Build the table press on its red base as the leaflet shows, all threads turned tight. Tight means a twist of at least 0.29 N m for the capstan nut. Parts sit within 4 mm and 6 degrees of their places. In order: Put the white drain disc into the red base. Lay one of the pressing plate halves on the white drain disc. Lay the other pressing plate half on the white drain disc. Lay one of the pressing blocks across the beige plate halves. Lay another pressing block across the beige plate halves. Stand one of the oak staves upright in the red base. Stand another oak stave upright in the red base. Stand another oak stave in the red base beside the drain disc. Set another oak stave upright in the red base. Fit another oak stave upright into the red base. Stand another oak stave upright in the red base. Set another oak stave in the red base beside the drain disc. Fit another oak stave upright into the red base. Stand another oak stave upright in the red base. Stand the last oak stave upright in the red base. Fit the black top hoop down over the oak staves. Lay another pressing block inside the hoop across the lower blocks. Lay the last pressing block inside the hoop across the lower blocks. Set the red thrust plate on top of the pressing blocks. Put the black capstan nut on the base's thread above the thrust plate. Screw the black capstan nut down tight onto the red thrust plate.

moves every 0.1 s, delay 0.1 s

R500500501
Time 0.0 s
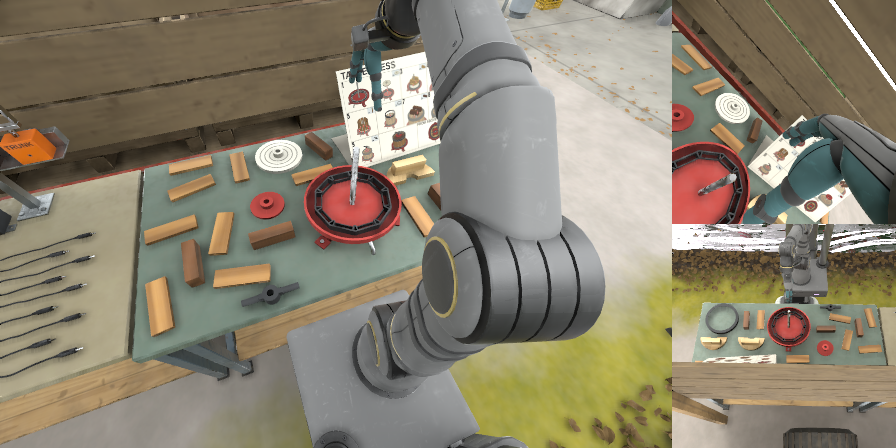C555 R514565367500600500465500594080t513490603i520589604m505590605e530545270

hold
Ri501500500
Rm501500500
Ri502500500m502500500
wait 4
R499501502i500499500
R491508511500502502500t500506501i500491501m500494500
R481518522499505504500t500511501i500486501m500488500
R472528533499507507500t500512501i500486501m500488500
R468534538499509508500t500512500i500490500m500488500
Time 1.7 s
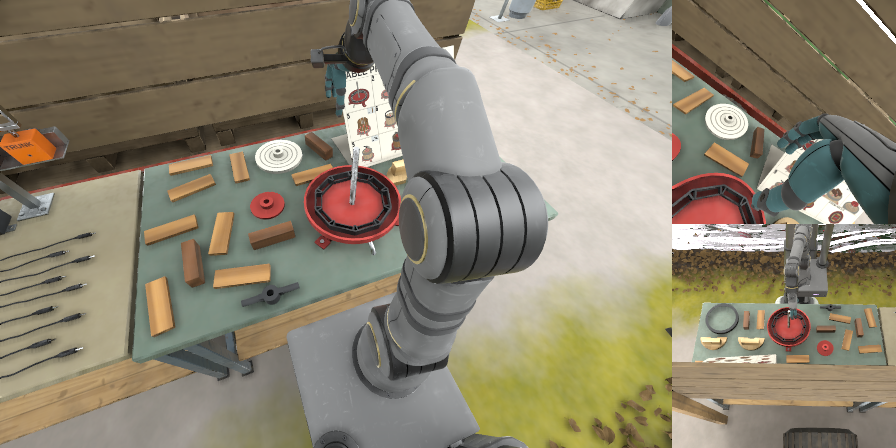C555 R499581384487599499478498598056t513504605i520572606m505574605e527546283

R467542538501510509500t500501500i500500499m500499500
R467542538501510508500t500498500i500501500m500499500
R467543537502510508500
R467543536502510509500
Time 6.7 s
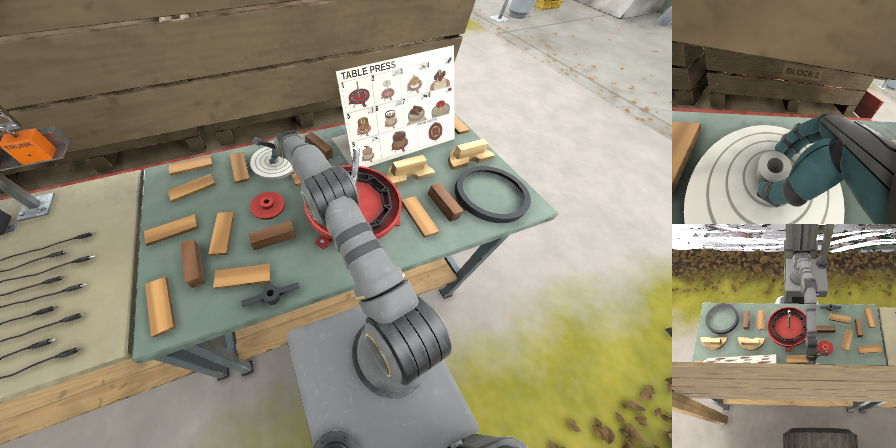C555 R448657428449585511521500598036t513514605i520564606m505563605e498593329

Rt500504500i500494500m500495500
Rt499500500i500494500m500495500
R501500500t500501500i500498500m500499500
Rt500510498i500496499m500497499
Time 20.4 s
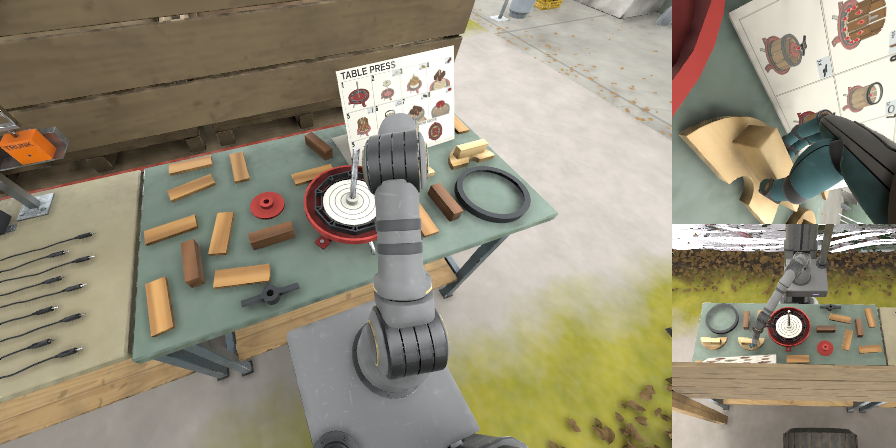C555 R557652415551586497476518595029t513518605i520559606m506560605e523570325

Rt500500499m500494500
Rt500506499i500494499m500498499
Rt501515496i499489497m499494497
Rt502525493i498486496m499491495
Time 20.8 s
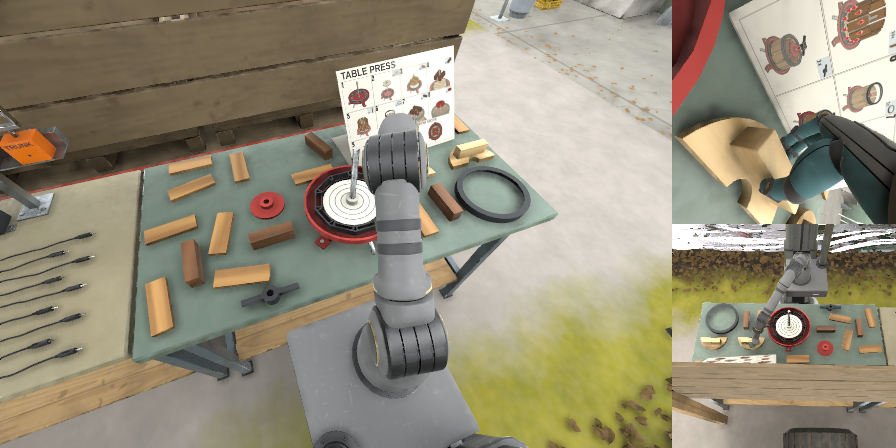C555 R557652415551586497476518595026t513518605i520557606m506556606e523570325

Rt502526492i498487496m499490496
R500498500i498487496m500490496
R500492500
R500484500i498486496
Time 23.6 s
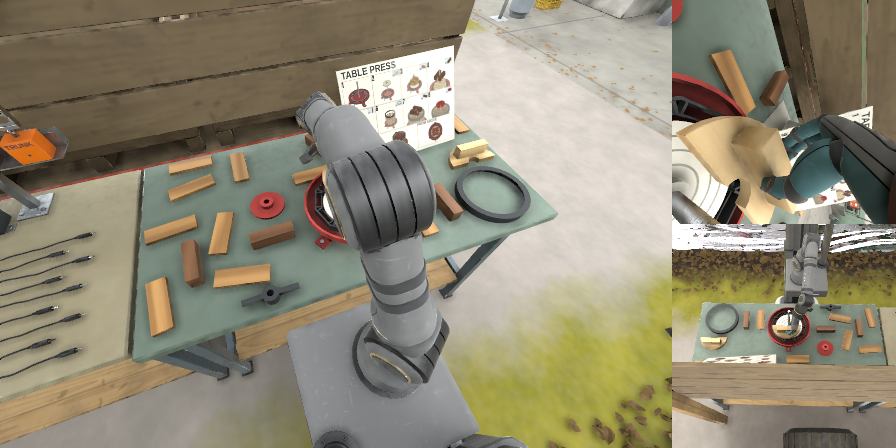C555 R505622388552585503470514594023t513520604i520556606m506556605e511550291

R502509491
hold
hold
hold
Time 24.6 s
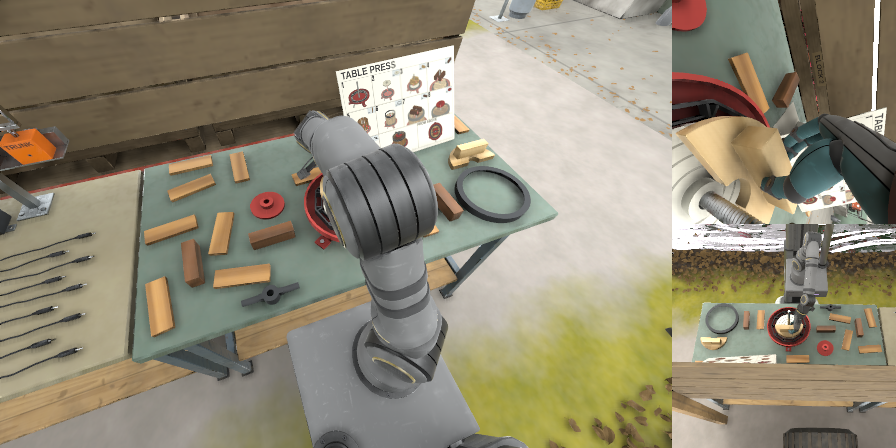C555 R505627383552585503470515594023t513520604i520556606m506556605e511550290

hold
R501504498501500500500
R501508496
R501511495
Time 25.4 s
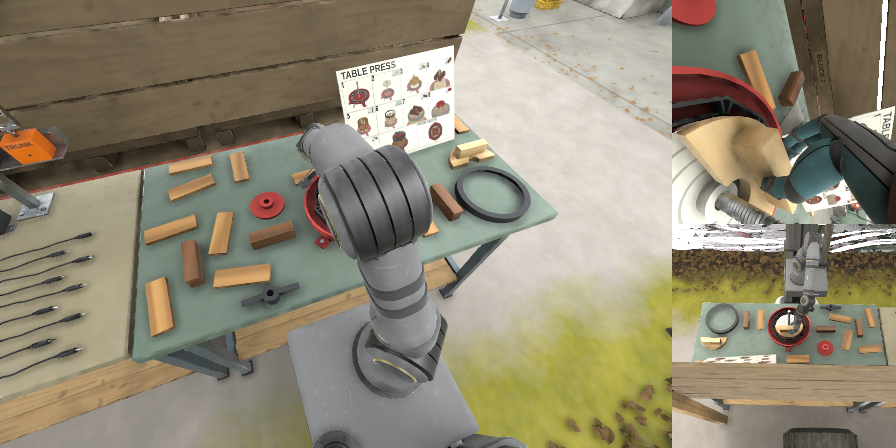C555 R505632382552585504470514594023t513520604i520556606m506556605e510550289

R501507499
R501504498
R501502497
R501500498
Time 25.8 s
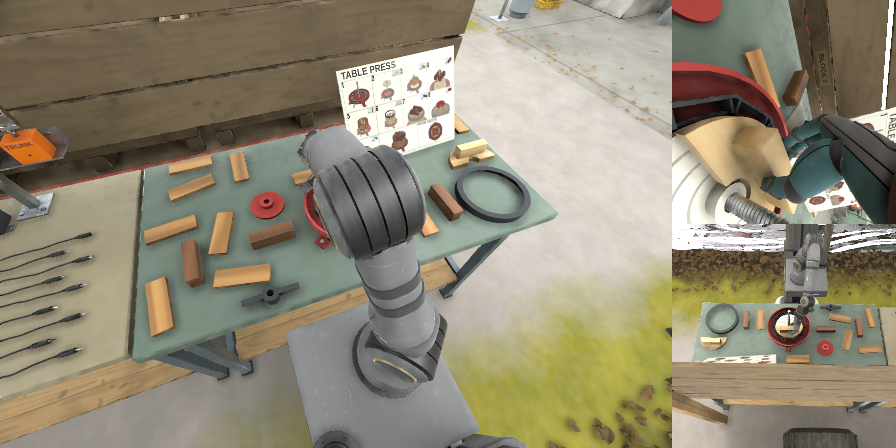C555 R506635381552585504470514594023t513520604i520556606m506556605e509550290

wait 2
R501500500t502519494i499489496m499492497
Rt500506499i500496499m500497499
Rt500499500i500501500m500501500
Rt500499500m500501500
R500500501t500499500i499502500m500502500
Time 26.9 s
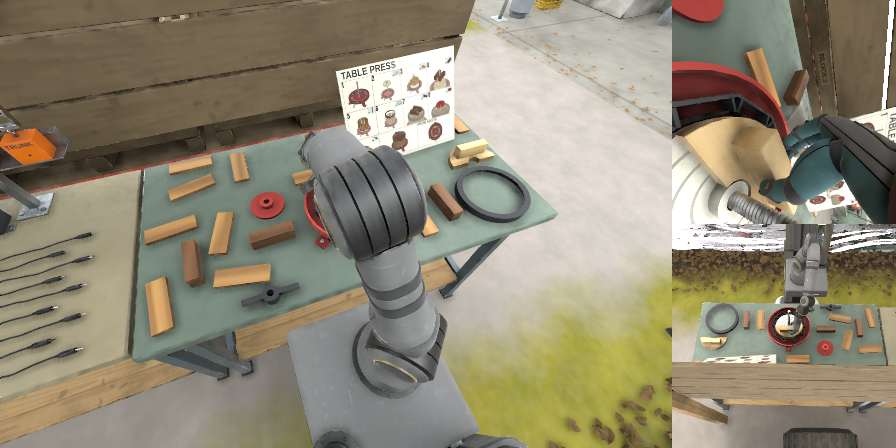C555 R506635381552585504470514594031t513516605i519560606m506559605e509550290

Rt500501500i500502499m499502500
R500498500t500502500
R498491499
R495482498i500499500
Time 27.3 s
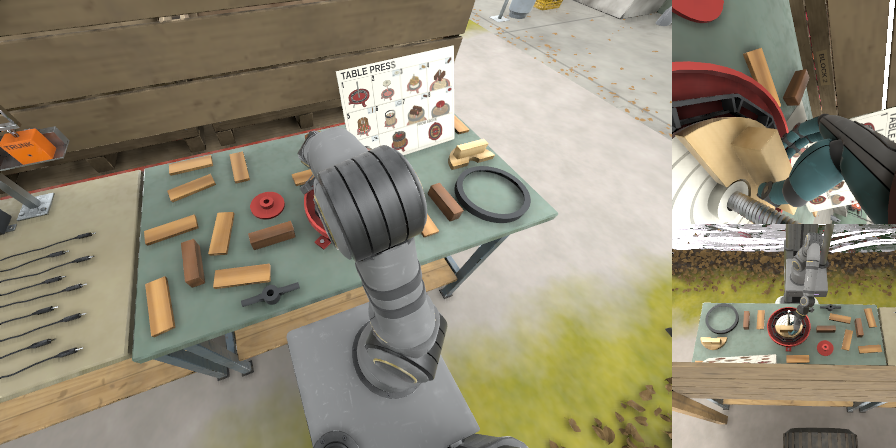C555 R506635381552585504470514594038t513514605i520565605m505564605e509550290

R493477497
R492477497
R494485498
hold
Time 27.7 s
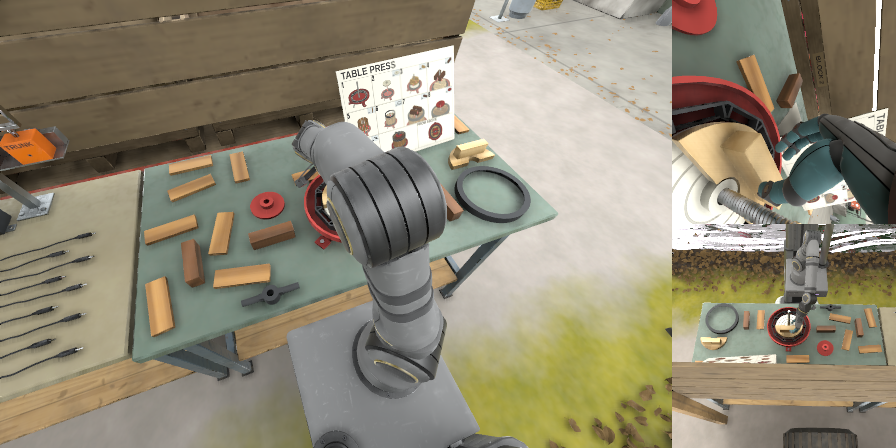C555 R503628380552585504470514594037t513514605i520564605m505564605e512549287

R500498500
hold
hold
R503500518t500498500i500503500m500503500
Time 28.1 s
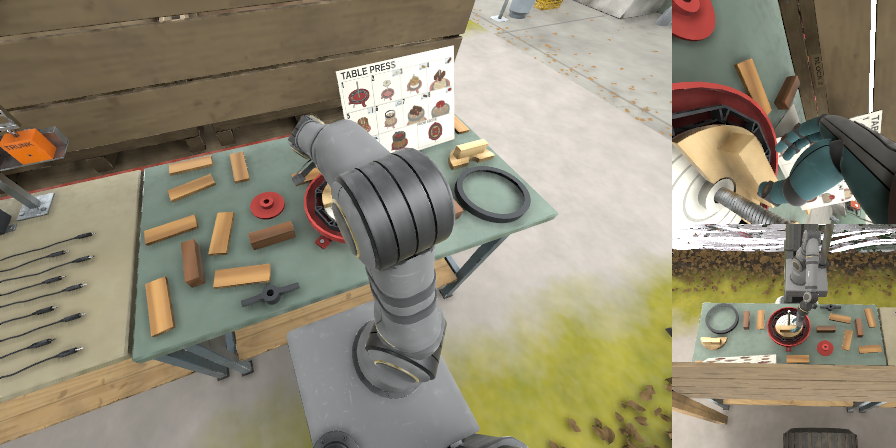C555 R503626379552585504470514594037t513514605i520564605m505564605e513548287

R507499536
R513499552t500498500
R518498558500500501500
R526499559
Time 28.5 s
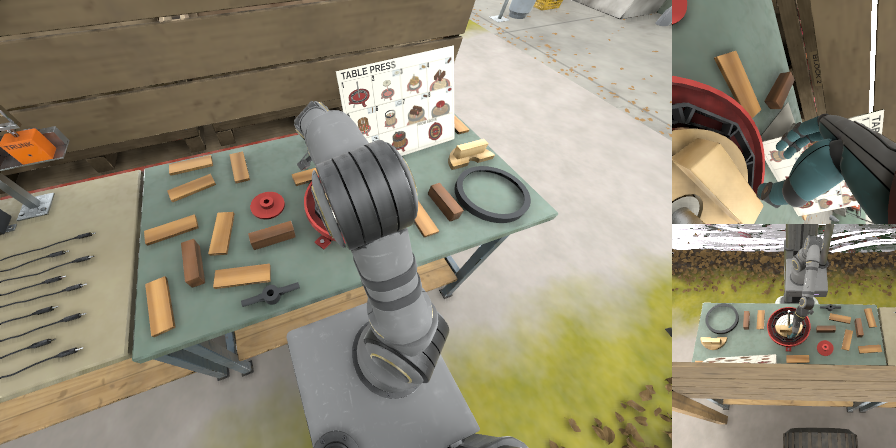C555 R505626392552585503470514594041t512513605i520566605m505567605e508552293

R534501557500501501500
R542505549
R549510540500501500500
R554517528
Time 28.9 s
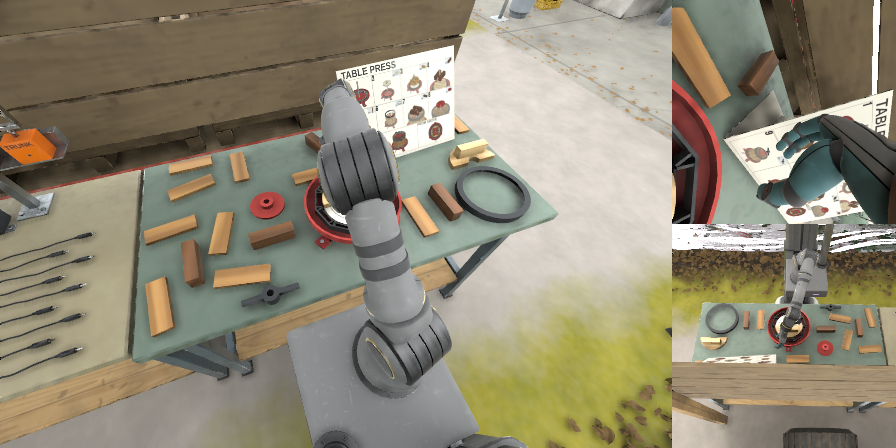C556 R518627412551586502471515595041t512512605i520567605m505567605e508560310

R557524518500500500500
R557530508500500501500
R555535501
R552539494500501500500
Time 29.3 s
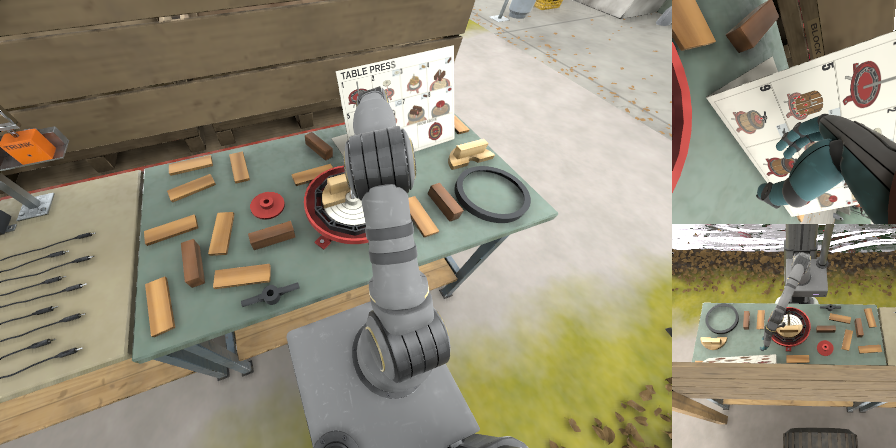C555 R538636418551586501472515595041t512512605i520567605m505567605e516565319

R548540491499501500500
R540536490
R531529491
R518517494
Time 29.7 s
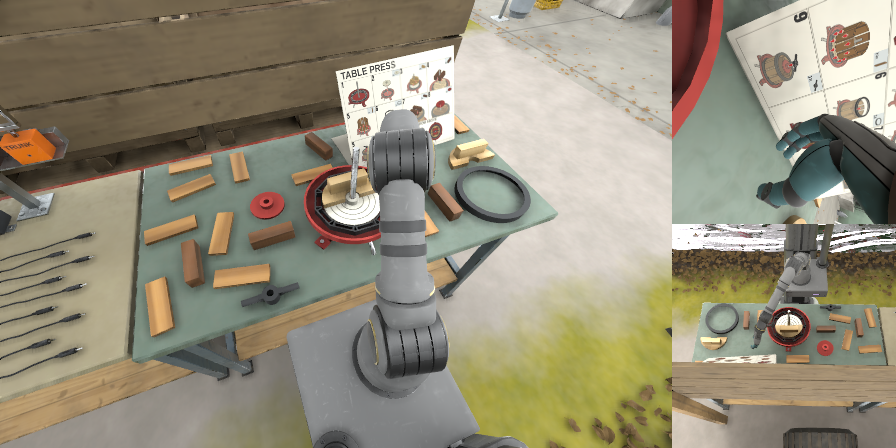C556 R555650415551586500473516595041t512512605i520567605m505567605e524568323

hold
hold
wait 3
R500498500
R500492500e498493500
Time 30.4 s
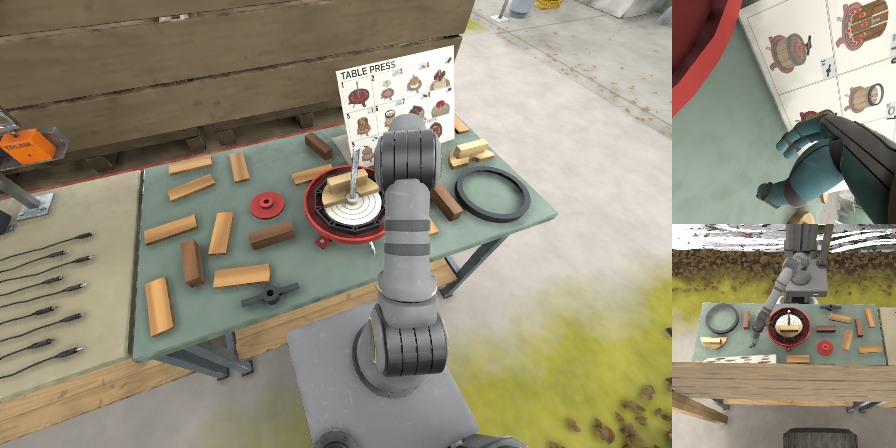C555 R558653414551586500473516595041t512512605i520567605m505567605e527569324

R500484500e498484500
R500475500e499476500
R500470500e500473499
R500471500e500474499
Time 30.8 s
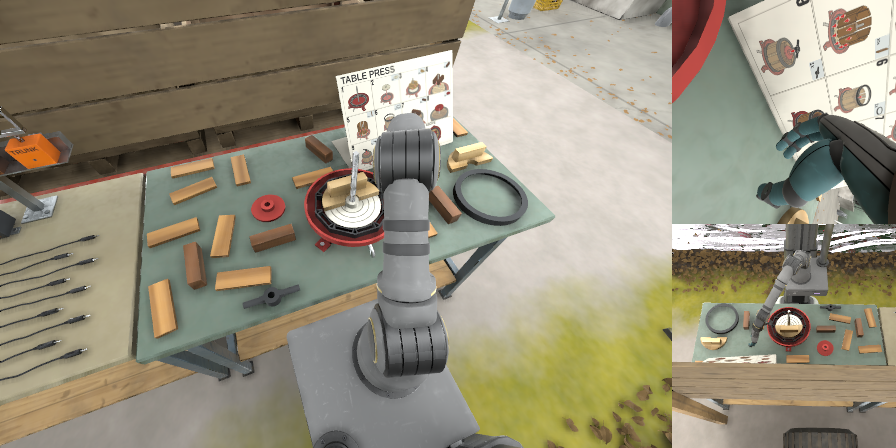C556 R558653414551586500473516595041t512512605i520567605m505567605e526569324

R500473500e500475499
R500476500e500476500
R500476500e500476500
R500477500e500477501
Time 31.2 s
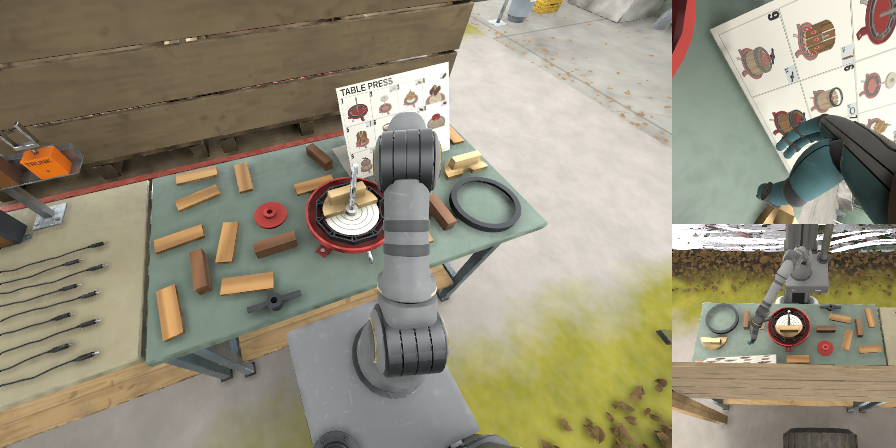C555 R558651414551586500473516595041t512512605i520567605m505567605e526568323

R500479500e500478501
R500486500e500482503
hold
hold
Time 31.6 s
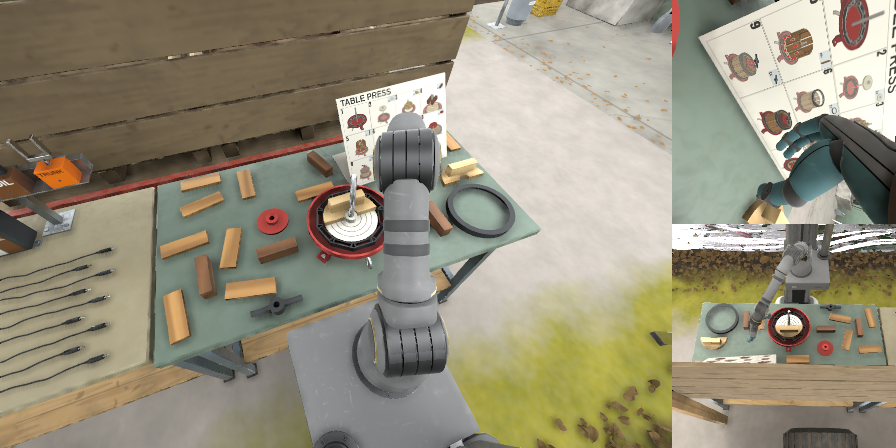C555 R558652414551586500473516595041t512512605i520567605m505567605e526569324

hold
hold
hold
hold
B500497500
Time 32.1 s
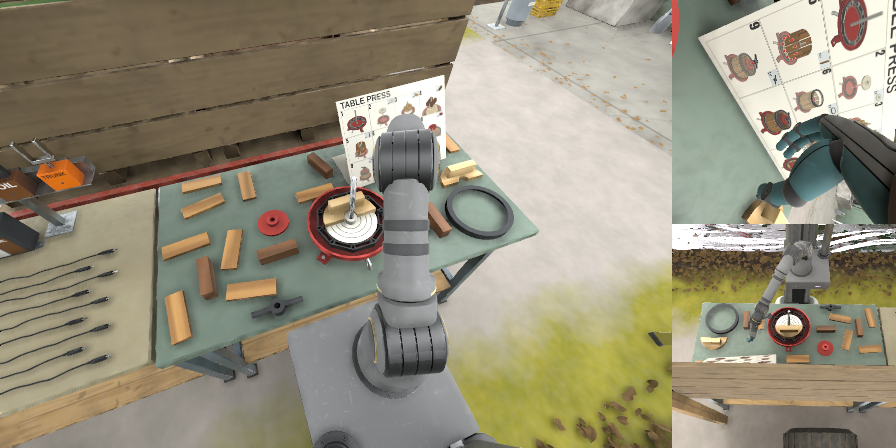C555 R558653414551586500473516595041t512512605i520567605m505567605e526569324

B498486499
B495470499
R504500501 B493456499
B492448498
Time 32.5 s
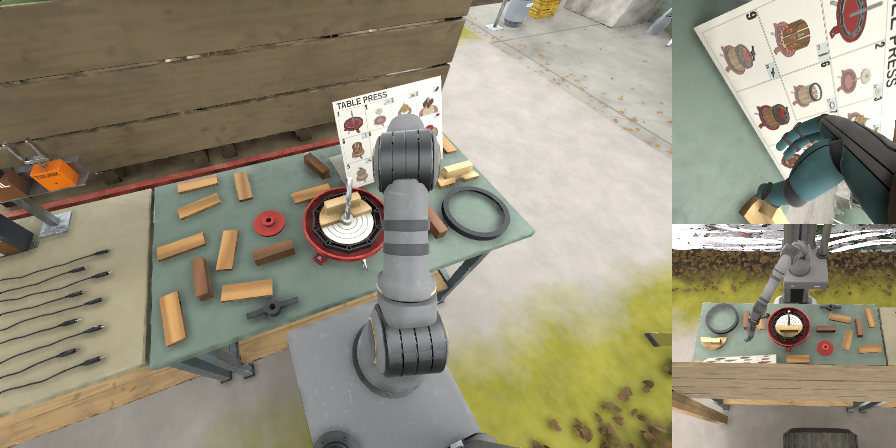C555 R558653414552586500473516595041t512512605i520567605m505567605e528569324

B492448498
B494455498
B496468499
B498485500
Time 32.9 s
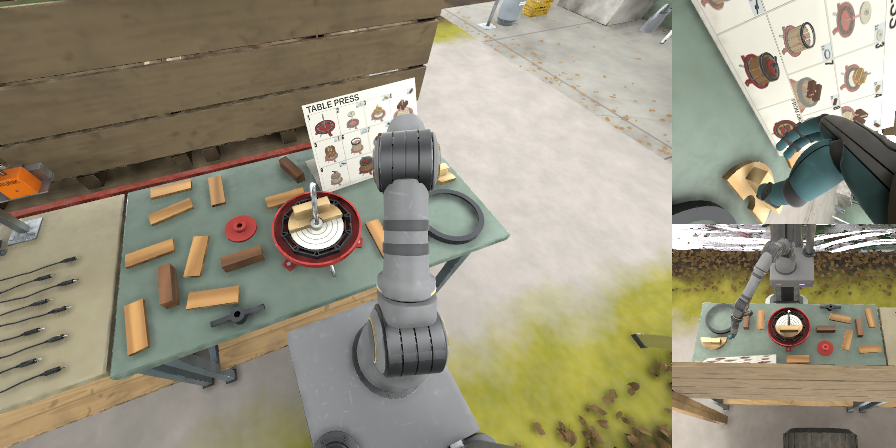C556 R557653414551586500473516595041t512512605i520567605m505567605e525569324

hold
hold
hold
hold
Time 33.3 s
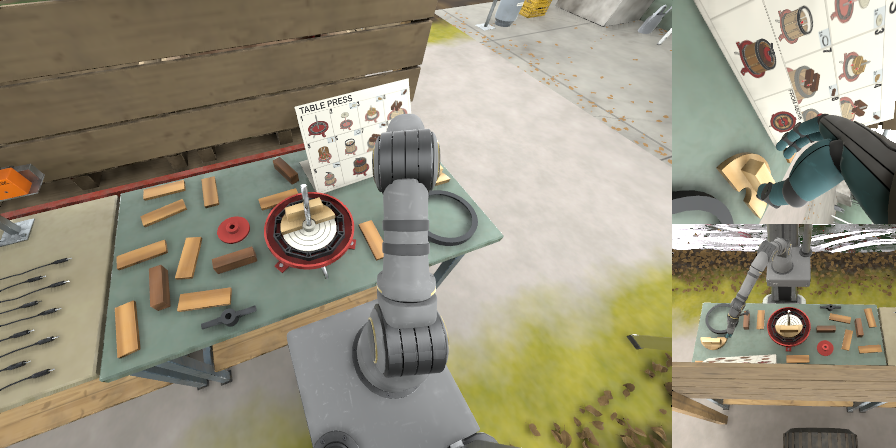C555 R558653414551586500473516595041t512512605i520567605m505567605e527569324

hold
hold
R510505507
R521510514
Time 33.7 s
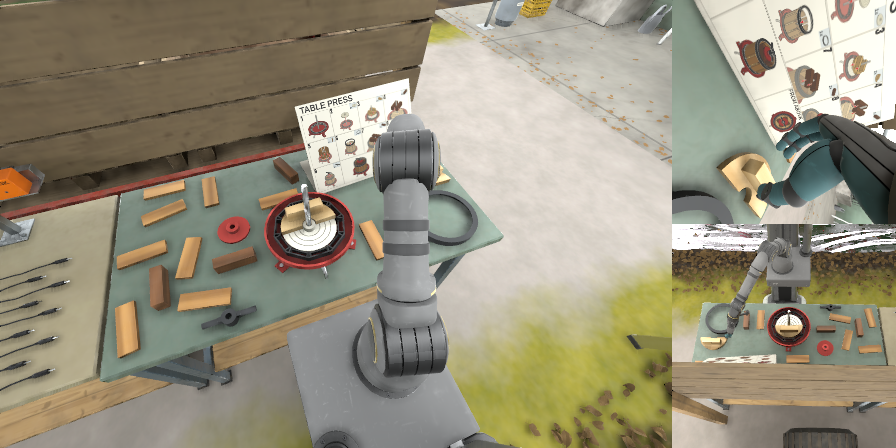C555 R558653414551586500473516595041t512512605i520567605m505567605e526569324

R532515520499501500500
R537517523
R539518524500501500500
R539518525
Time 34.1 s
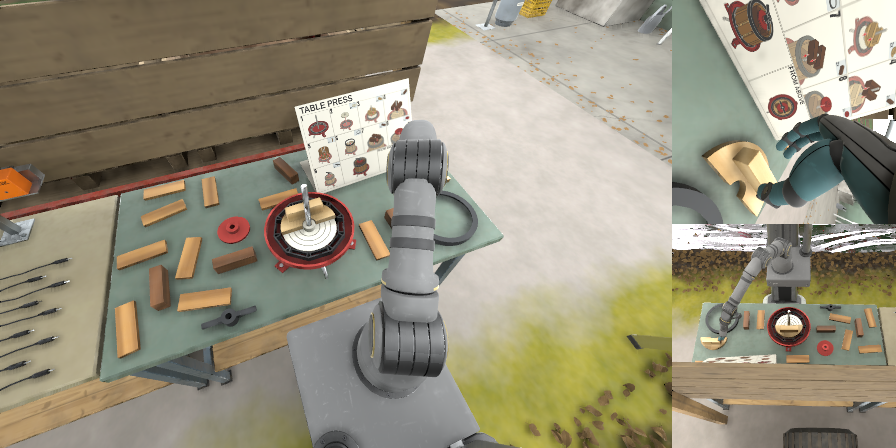C555 R569659421551586498474518595041t512512605i520567605m505567605e533577329

R533515521
R526512516500501500500
R515507509
R507503504
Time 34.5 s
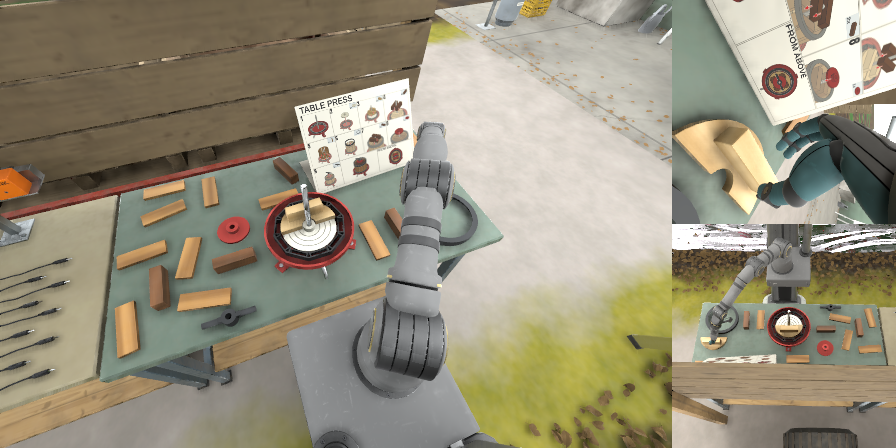C556 R580664429551586498475518595041t512512605i520567605m505567605e542592335

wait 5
R499499500
hold
hold
hold
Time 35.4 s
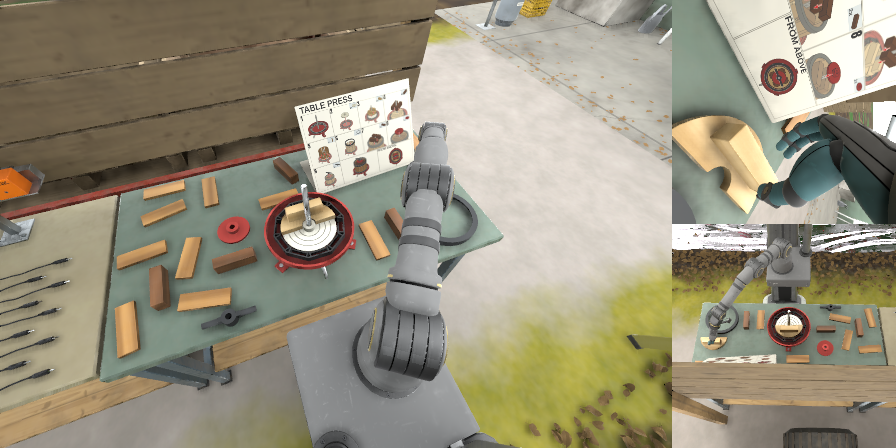C556 R581665429551586498475517595041t512512605i520567605m505567605e543595335

R500508500
R500517500
R500523500
R500524500
R500519500
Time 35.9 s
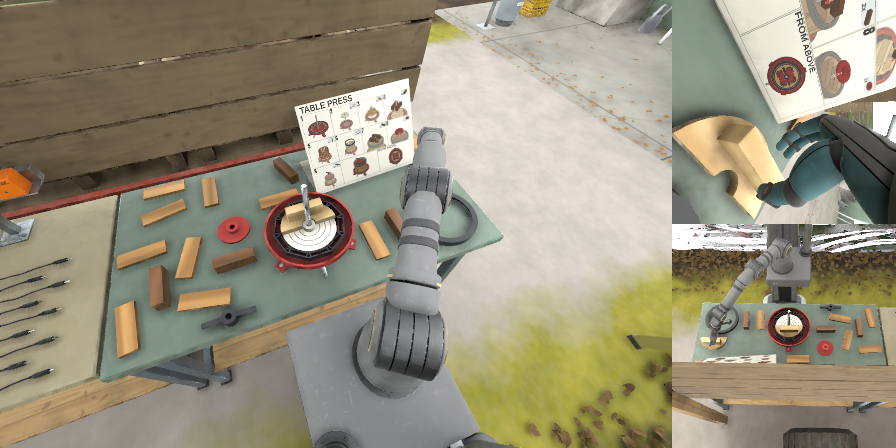C556 R581669429551586498475518595041t512512605i520567605m505567605e543598336

R500514500
R500508500
hold
hold
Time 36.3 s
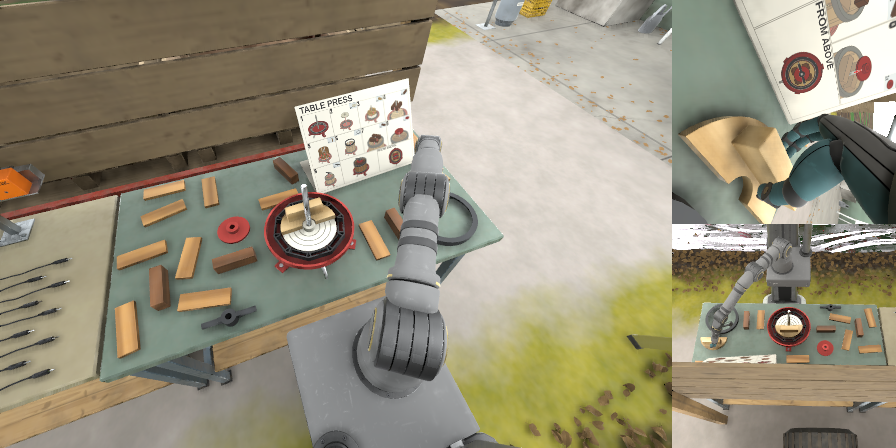C556 R581675429551586498475518595041t512512605i520567605m505567605e544602337

hold
Rt500504500i500498500m500497500
Rt500506500i500495500m500495500
Rm500495500
Rt500505500i500495500m500495500
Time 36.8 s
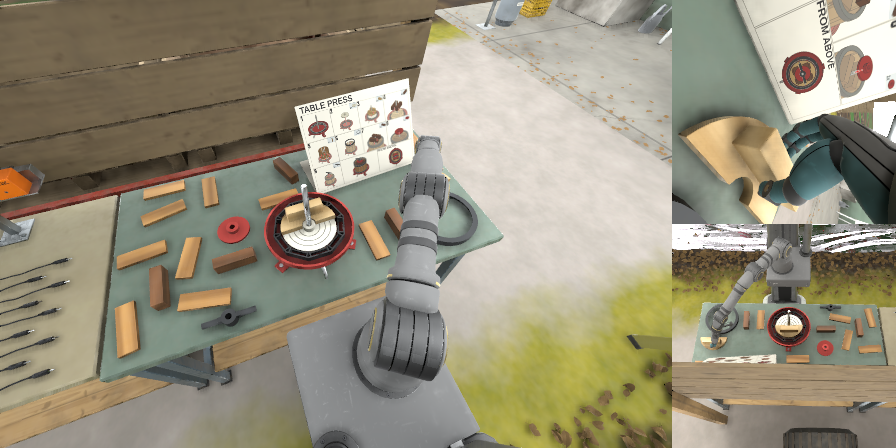C556 R581676429551586498475517595035t513516605i520564605m505564605e544602337

Rt500505500i500496500m500495500
Rt500505500i500496500m500495500
Rt500505500i500496500m500495500
Rt500500499i500498500m500500499
Rt501510497i500497499m500495498
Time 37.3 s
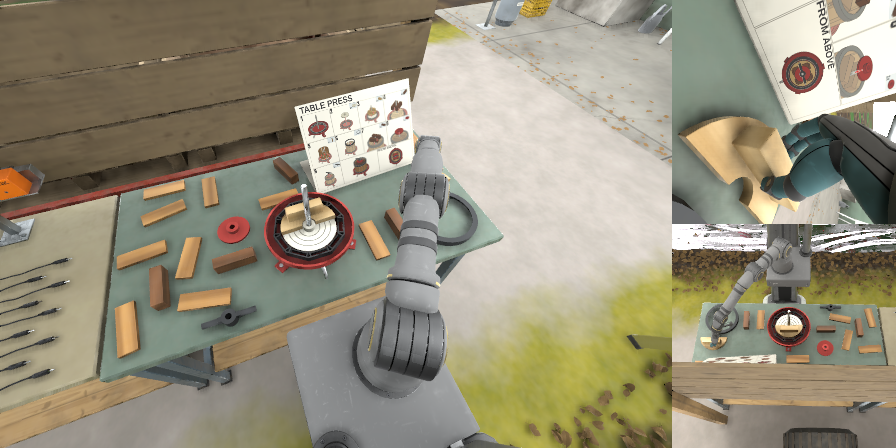C556 R581675429551586498475517595026t513520605i520559605m505559606e544602337

Rt502519494i499493498m500491496
R500498500t502526491i499489497m500488496
R500492500t502524492
R500484500
R500472500
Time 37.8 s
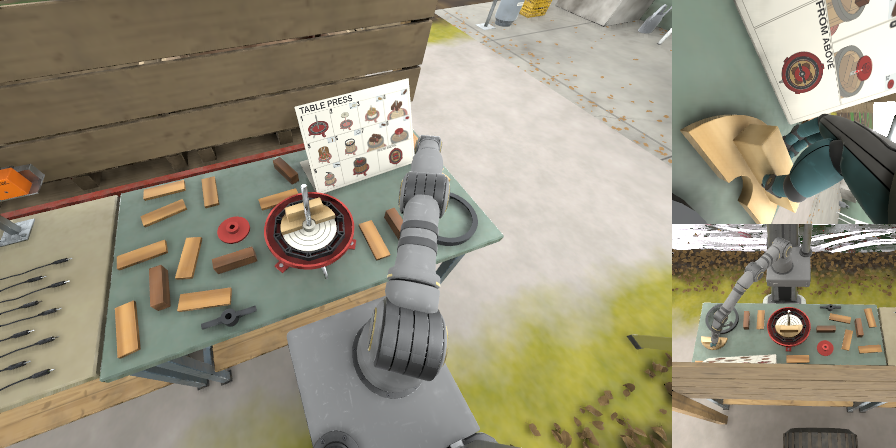C556 R581675429551586498475517595023t513523604i520558605m506558605e544601336

R500465500m499488495
R499465500
R499471499
R499482499
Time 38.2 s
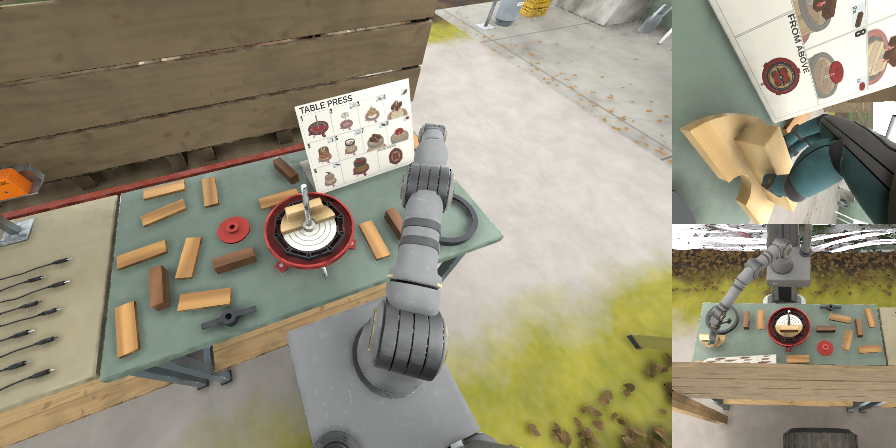C556 R581664429551586498475517595023t513523604i520559605m506558605e543595335

R500491500
hold
hold
hold
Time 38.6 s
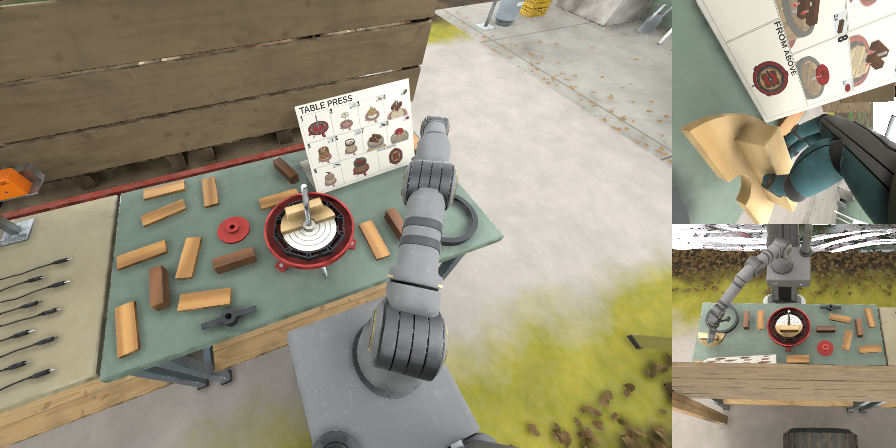C556 R581660429551586498475518595023t513523604i520559605m506558605e543592335

R497490497500505502500
R493482495499511503500
R490473493499516505500
R489470491499519505500
